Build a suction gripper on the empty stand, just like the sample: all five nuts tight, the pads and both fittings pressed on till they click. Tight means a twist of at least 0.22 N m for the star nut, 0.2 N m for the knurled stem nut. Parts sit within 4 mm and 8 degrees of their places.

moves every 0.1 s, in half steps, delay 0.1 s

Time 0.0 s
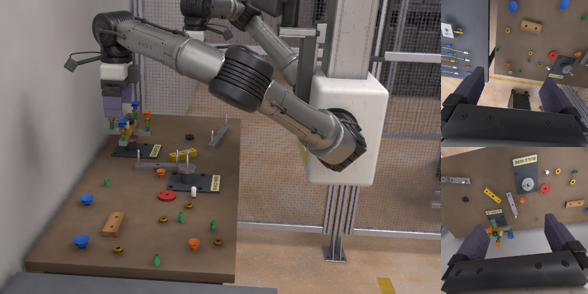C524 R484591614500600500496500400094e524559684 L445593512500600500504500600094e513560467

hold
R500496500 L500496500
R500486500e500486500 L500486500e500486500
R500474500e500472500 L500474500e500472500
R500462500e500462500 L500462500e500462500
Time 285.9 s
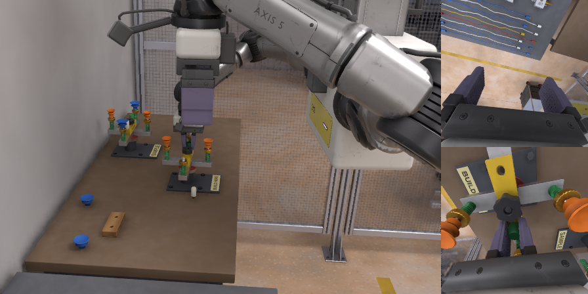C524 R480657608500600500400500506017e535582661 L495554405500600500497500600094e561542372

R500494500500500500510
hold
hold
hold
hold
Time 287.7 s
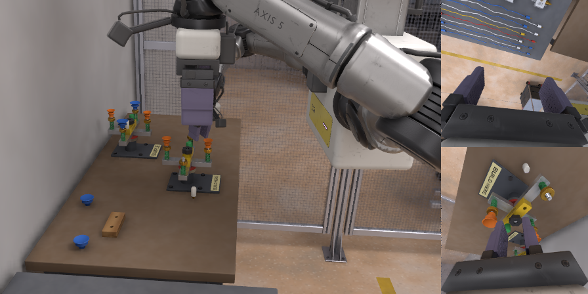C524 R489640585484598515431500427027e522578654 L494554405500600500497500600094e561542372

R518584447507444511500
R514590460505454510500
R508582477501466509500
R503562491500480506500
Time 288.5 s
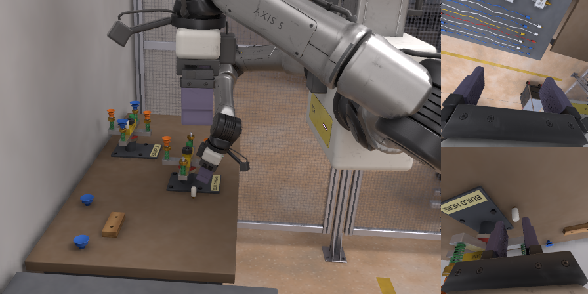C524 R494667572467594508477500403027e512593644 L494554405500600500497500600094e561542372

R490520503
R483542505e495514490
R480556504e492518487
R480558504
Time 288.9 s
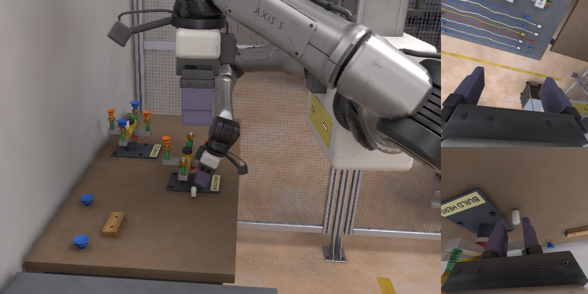C524 R492671573467594508477500403027e511594643 L494554405500600500497500600094e561542372

R484544503
R492526504500500500473
R497512503
hold
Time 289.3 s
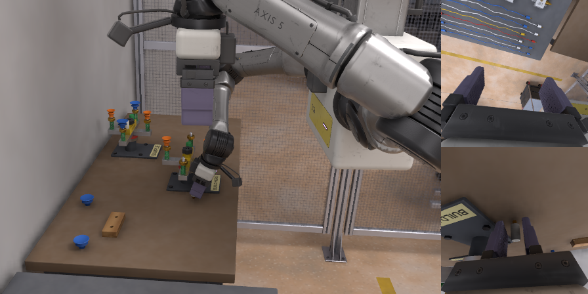C524 R489681573467594508477500403027e510598641 L494554405500600500497500600094e561542372

R500500500
hold
hold
hold
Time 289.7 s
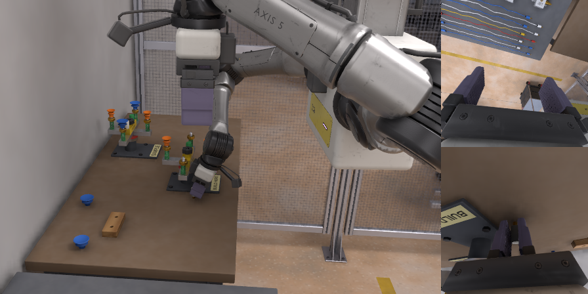C524 R489681574467594508477500403014e511598641 L494554405500600500497500600094e561542372

R500494500
R501488498
R507472498
R514452496
R518430496500504500500
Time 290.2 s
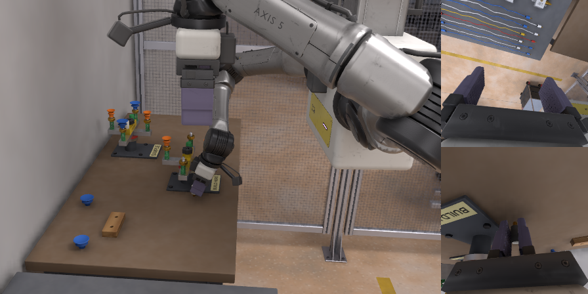C524 R489678573467594508477500403014e511597642 L494554405500600500497500600094e561542372

R515416499500510500500
R501404511500526500500e503450516
R484402522500544500500
R467416535500558500500
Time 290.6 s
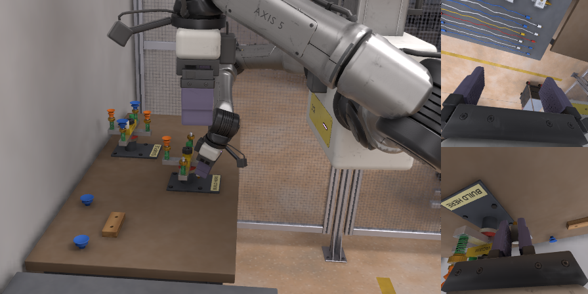C524 R492661574468594510468499405014e512589645 L495554405500600500497500600094e561542372

R460438543501568498500
R458470547503574499500
R460500543502570501500
R473522529500554500500
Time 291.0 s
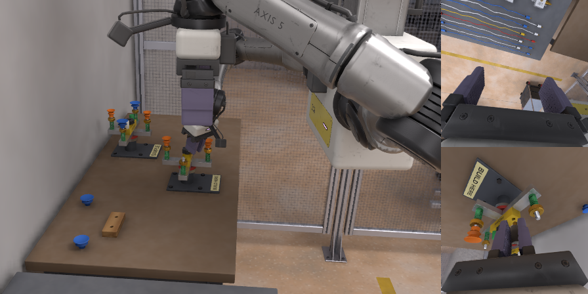C524 R484647582477594525428500431014e513582648 L494554405500600500497500600094e561542372

R488530515500536500500
R496522505500518500500
R497510501
hold
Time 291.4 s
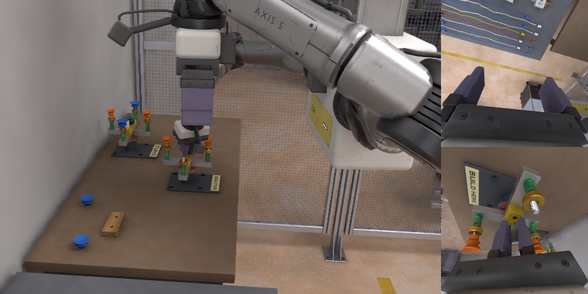C524 R480652586485594530411500455014e513585646 L494554405500600500497500600094e561542372

hold
R502508501
R502516501e497500497
R500520500
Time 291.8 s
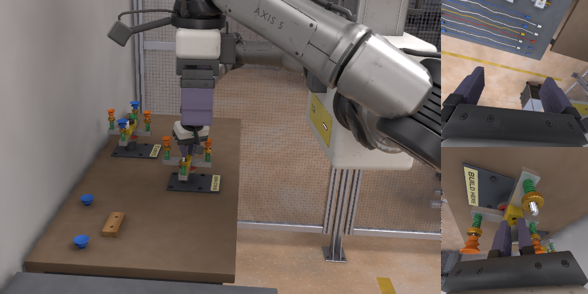C524 R480653586485594530411500455014e513586646 L494554405500600500497500600094e561542372

R498516499
R499516502
R499516502
R499520504
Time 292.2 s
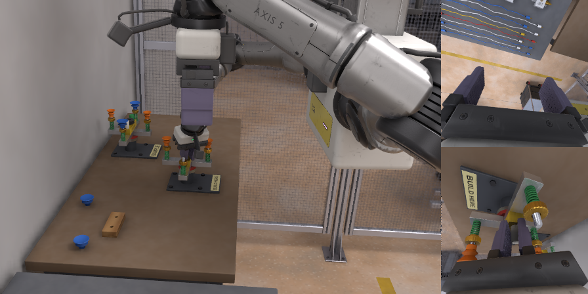C524 R480656586485594530411500455014e512586646 L494554405500600500497500600094e561542372

R499524504
R499526504
R499522504
R499516504
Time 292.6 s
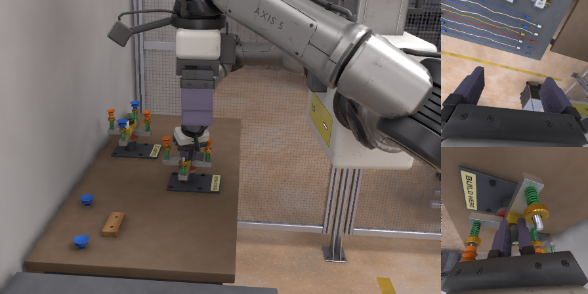C524 R480657586484594531411500455015e512587645 L494554405500600500497500600094e561542372

R499508502
R499504502498500499500
R500500500
R500498500
hold
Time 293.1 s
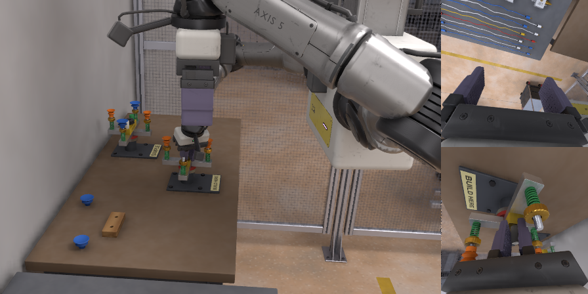C524 R480657586484594531411500455014e512587645 L494554405500600500497500600094e561542372

hold
R500496500
hold
R500494500
hold
hold
R500494500500500500510
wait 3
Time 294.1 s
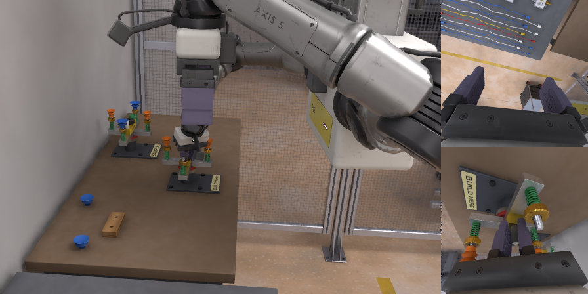C524 R480657586484594531411500455015e512587646 L495554405500600500497500600094e561542372

hold
hold
R503492497
R505472491
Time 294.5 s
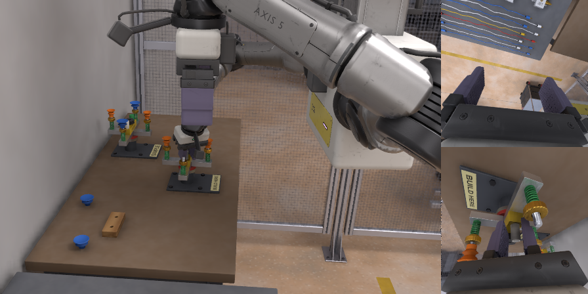C524 R480656586484594531411500455024e512587646 L494554405500600500497500600094e561542372

R506452489
R505438491
R501440496
R500452500
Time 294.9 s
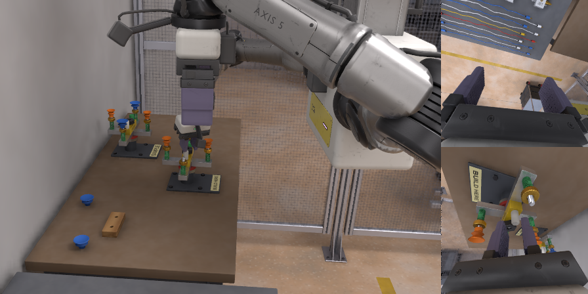C524 R481645584484594531411500455024e512583646 L494554405500600500497500600094e561542372

R500470500
R500486500
hold
hold
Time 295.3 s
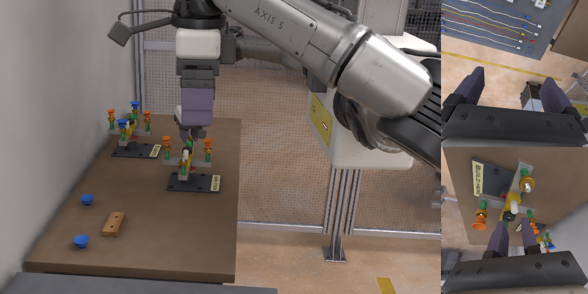C524 R481639584484594531411500455024e512580647 L494554405500600500497500600094e561542372

B500500501
B500500510
B500500527
B500501545
B500502556
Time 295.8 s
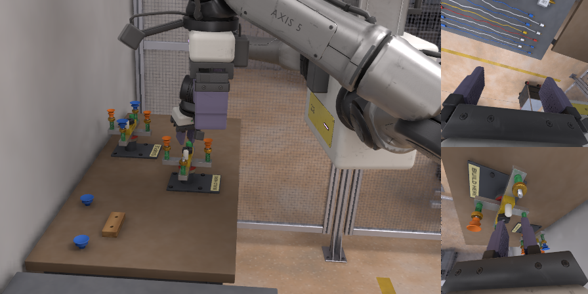C524 R478639579483594530413500450024e508580644 L501554400500600500491500600094e566542371

B500502560
B500501557
B500501546
B501500529
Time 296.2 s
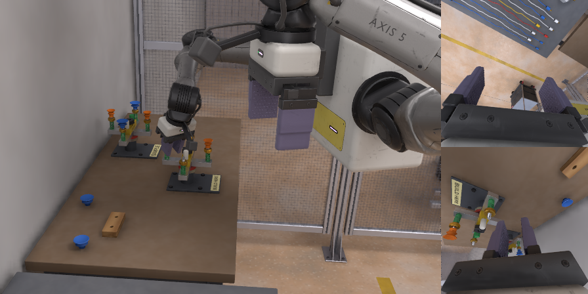C524 R470640561479594527422500438024e487580628 L520554388500600500476500597094e592542369

hold
hold
hold
hold
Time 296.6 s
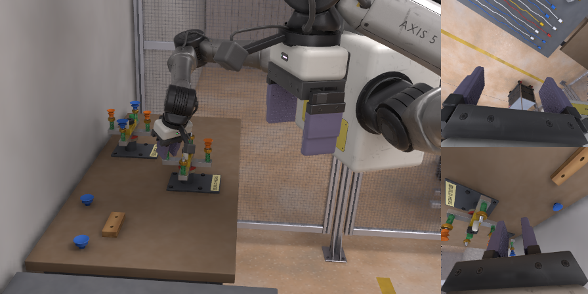C524 R468639555477594526425500434024e481580623 L526554385500600500471500596094e599542370

hold
hold
hold
R478510501495502496529
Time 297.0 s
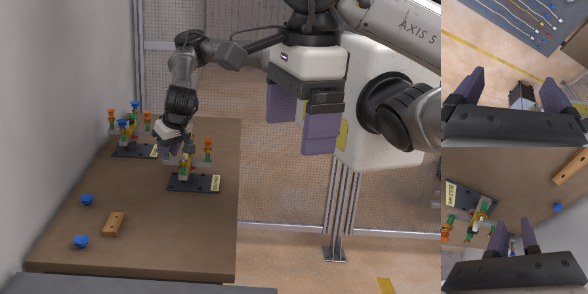C524 R468640555477594526425500434024e482580623 L526554385500600500471500596094e599542370

R452520504490502492500
R426530506489504490500
R409538506489504490500
R400544508488502492500
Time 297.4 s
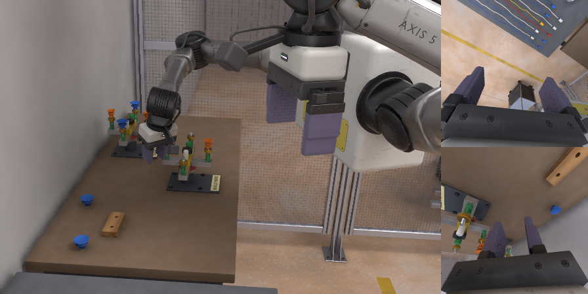C524 R456645556484597520423501436039e482581624 L526554385500600500471500596094e599542370

R397546509488502492500
R397548509488504492500
R398550507490504492500
R398552507489502494500
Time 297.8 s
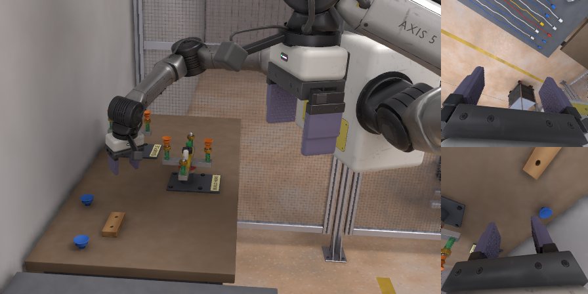C524 R434655558491599512422501438053e480585620 L526554385500600500471500596094e599542370

R403554506487502494500
R411558507488504492500
R420560504490504492500
R446554503491502495500
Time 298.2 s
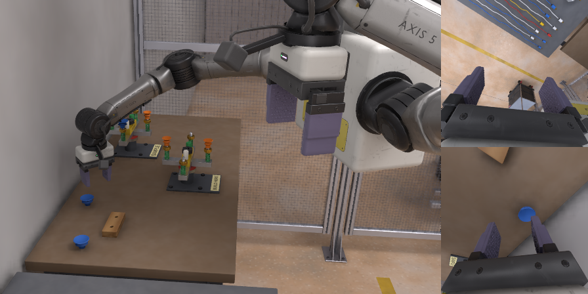C524 R414667559498600504420501440053e475592608 L526554385500600500471500596094e599542370

R470542500492500497500
R489524502
hold
R498500499
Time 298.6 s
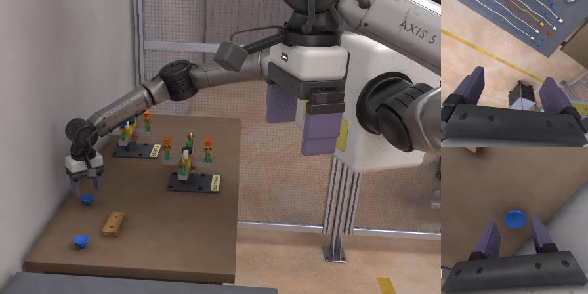C524 R408674560500600500420500440053e473599599 L526554385500600500471500596094e599542370

hold
R501502498
R501514498
R498528499
R498536499
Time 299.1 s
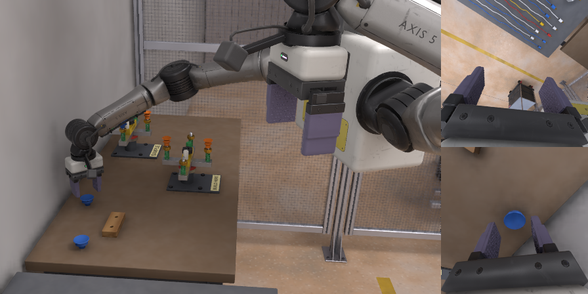C524 R408675559500600500420500440053e473599599 L526554385500600500471500596094e599542370

R501536498
R500526500
R500516500
R500508500
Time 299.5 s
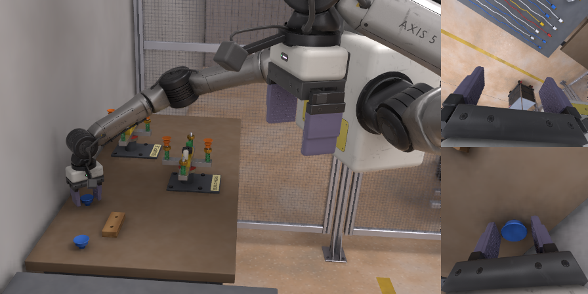C524 R408682559500600500420500440053e474603595 L526554385500600500471500596094e599542370

hold
hold
R500498500500502500460
R500498500500502500460
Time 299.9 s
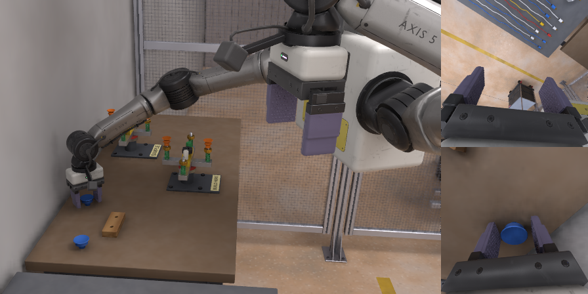C524 R408683559500600500420500440053e474604595 L526554385500600500471500596094e599542370

R500500500500500500460
R500500500500500500460
R500500500500500500461
hold
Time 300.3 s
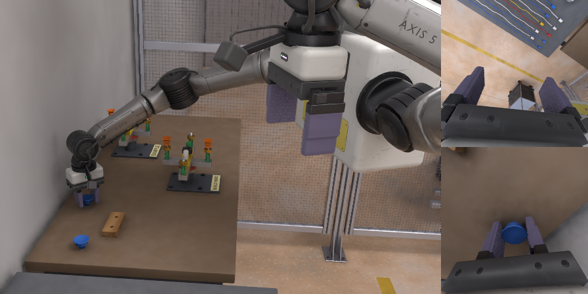C524 R408683559500600500420500440035e474604595 L526554385500600500471500596094e599542370

hold
hold
hold
hold
hold
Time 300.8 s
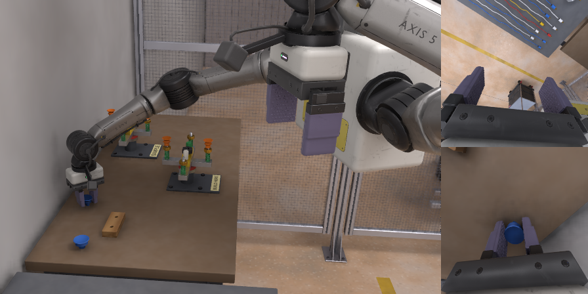C524 R408683559500600500420500440027e474604595 L526554385500600500471500596094e599542370

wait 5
R503474503500502500500
R509448510500506500500
R525426526498508499500e508448568
R544418538498512499500
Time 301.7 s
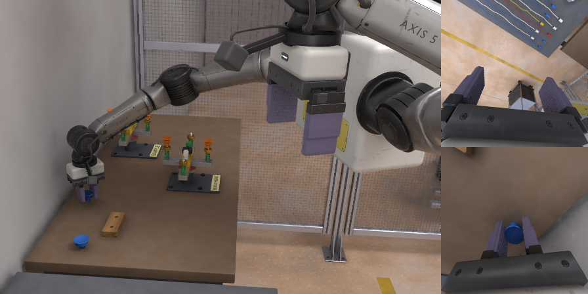C524 R409678560499600500419500442027e474600599 L526554384500600500471500596094e599542370

R559418550501514498500
R567424557501514498500
R572430561499514497500
R575436564499512497500
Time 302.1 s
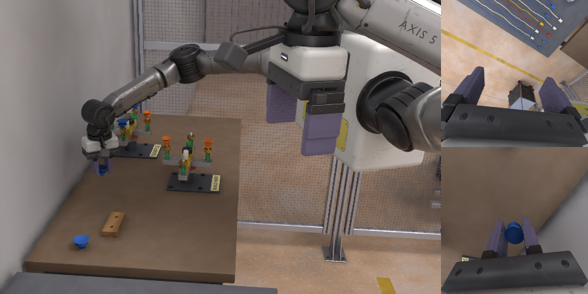C524 R420660570499600500413499450027e480589619 L526554385500600500471500596094e599542370

R576440567501512498500
R578442567501514498500
R580448568501514498500
R581452571500514500500
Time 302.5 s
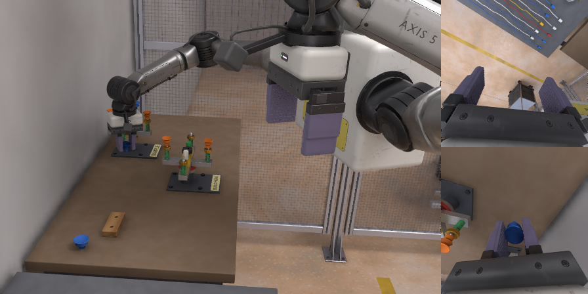C524 R436647584500600500409500459027e494581638 L526554385500600500471500596094e599542370

R581456571498512499500
R583460573499514497500
R584468574501514498500
R586474574501514498500
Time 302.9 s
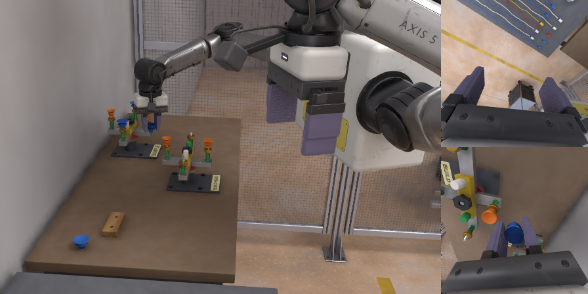C524 R454637599499600500405499468027e514576653 L526554385500600500471500596094e599542370

R588486575501516498500
R588502575501518498500e613488533 Le502500501
R576528567500516500500
R560550553498514499500
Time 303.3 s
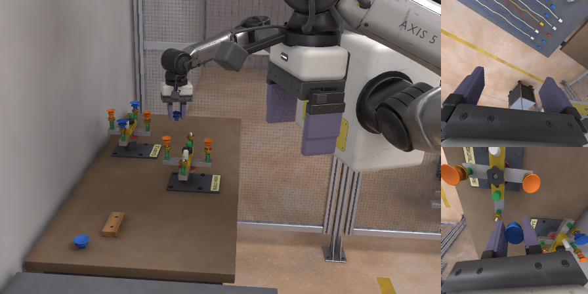C524 R472634616500600500402500479027e538572662 L526554385500600500471500596094e599542370

R538554532500512500500 L498498499
R516546514500508500500
R503526503
hold
